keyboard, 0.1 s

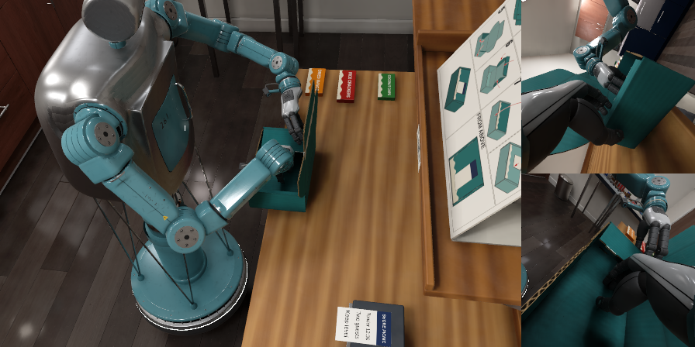R -39 1100 934, 1 100 1, 27 -1 96, 26, tips 16 29 123, 21 71 125, 4 70 125. L 19 1049 1034, 36 80 -48, 17 45 88, 45, tips 15 -17 124, 21 -79 125, 4 -74 125. Base. Camera 1977, -7 76 65, 100 10 0

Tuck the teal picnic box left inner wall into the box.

R> z8 L> d2 f7 s1 i4 l1 x1 middle 0 2 0
